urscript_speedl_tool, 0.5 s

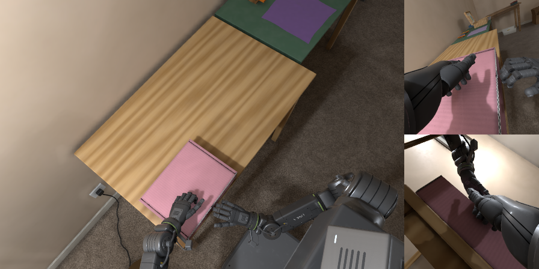R 10 1094 157, -84 42 34, -44 -90 3, 0, tips 54 80 67, 19 68 88, 4 71 93, -11 66 89, -27 57 76. L -70 1028 155, 37 92 14, -16 21 -97, 0, tips 54 -80 67, 20 -68 88, 4 -71 93, -11 -66 89, -27 -58 77. Base. Camera 1116, -4 92 40, 100 4 0

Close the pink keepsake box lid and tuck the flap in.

speedl(in_tool([0.009, 0.010, 0.013, 0.00, 0.00, 0.00]), a=5) # right
rq_move(253) # right
set_thumb([0.000, 0.000, 0.000]) # right
set_index([0.000, 0.000, 0.000]) # right
set_middle([0.000, 0.000, 0.000]) # right
set_ring([0.000, 0.000, 0.000]) # right
set_little([0.000, 0.000, 0.000]) # right
speedl(in_tool([0.007, 0.027, -0.092, 0.00, 0.00, 0.00]), a=5) # left
rq_move(255) # left
set_thumb([0.000, 0.000, 0.000]) # left
set_index([0.000, 0.000, 0.000]) # left
set_middle([0.000, 0.000, 0.000]) # left
set_ring([0.000, 0.000, -0.002]) # left
set_little([0.000, 0.000, 0.000]) # left
set_base([0.000, 0.000, 0.000])
